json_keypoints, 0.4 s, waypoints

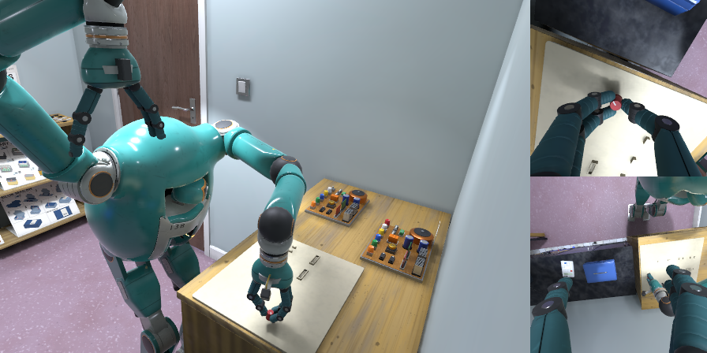R 330 -291 448, 0 0 -100, 0 100 0, 126, tips 0 -75 146, 12 74 147, -12 74 147. L 541 -106 44, -1 0 -100, -92 -39 1, 5, tips 0 11 145, 12 -13 147, -12 -10 146. Base. Camera 850 -575 624, -54 74 -40, 79 61 5
{"right": {"points": [329.7, -291.4, 568.0, 329.8, -364.3, 447.9, 329.9, -218.2, 448.0], "thumb": [0.0, -74.9, 145.6], "index": [11.5, 73.6, 146.7], "middle": [-11.5, 73.6, 146.7]}, "left": {"points": [542.6, -106.2, 163.9, 529.8, -110.5, 44.0, 553.1, -100.8, 43.8], "thumb": [0.0, 10.8, 145.3], "index": [11.5, -12.8, 146.6], "middle": [-11.5, -10.3, 146.2]}, "base": [0.0, 0.0, 0.000]}

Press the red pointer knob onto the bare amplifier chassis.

{"right": {"points": [329.8, -290.5, 568.1, 329.9, -363.6, 448.0, 330.0, -217.5, 448.1]}, "left": {"points": [513.9, -6.4, 179.1, 504.5, -10.5, 59.2, 522.4, -1.7, 59.1], "thumb": [0.0, -5.3, 137.2], "index": [11.5, 2.2, 140.7], "middle": [-11.5, 1.7, 141.2]}}
